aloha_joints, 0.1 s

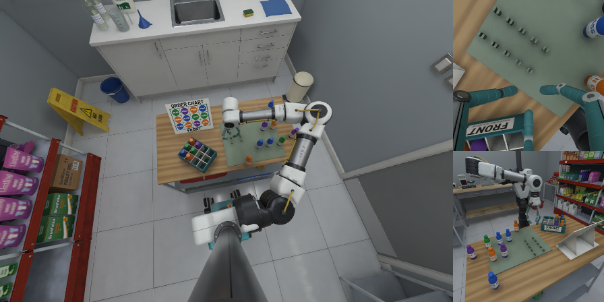R joints 114 44 -114 121 99 -75 -110, 509 -150 960, -1 -1 -100, -100 -6 1, 42, tips 0 -27 200, 24 14 200, -23 14 200. Torso joints 355. Base. Camera 63 -20 1854, 36 -9 -93, -24 -97 0
[1.984, 0.761, -1.988, 2.117, 1.729, -1.315, -1.920, 0.24, 0.000, -0.027, 0.200, 0.024, 0.014, 0.200, -0.023, 0.014, 0.200, 0.355, 0.000, 0.000, 0.000]

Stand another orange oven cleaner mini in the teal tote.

[1.999, 0.896, -2.021, 2.084, 1.715, -1.347, -2.077, 0.24, 0.000, -0.026, 0.199, 0.024, 0.014, 0.200, -0.023, 0.014, 0.200, 0.355, 0.000, 0.000, 0.000]
